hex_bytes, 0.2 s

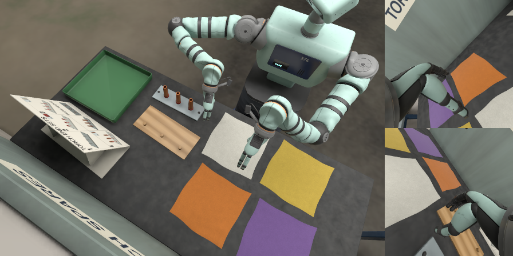R 89 896 499, 1 100 0, -23 1 -97, 50, tips 13 8 104, 18 70 105, 3 70 105. L 205 761 256, 0 100 0, 47 0 88, 81, tips 13 10 103, 18 -89 104, 3 -89 105. Base. Camera 1028, 2 91 42, 100 -2 0

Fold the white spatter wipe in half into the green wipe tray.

9378E483480780F97661D8008008008008008008008008007FB7FE801800800800000800800800800800800800800800800800800
